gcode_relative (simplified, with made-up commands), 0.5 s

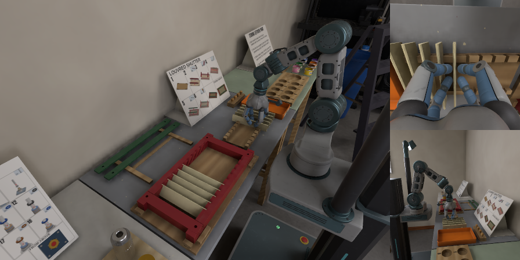R 351 -205 46, 0 0 -100, 70 71 0, 24, tips 0 -21 157, 21 0 158, 0 21 157, -21 0 158. Base. Camera 84 774 696, 43 -68 -59, -84 -54 1

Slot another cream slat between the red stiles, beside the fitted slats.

G91 G1 X-0.4 Y-0.2 Z0.3 A-0.1 B0.3 C0.3 S13.5
M100 (thumb) 0.0 5.9 0.3
M100 (index) -7.9 0.0 0.4
M100 (middle) 0.0 -5.8 0.2
M100 (ring) 7.1 0.0 0.4
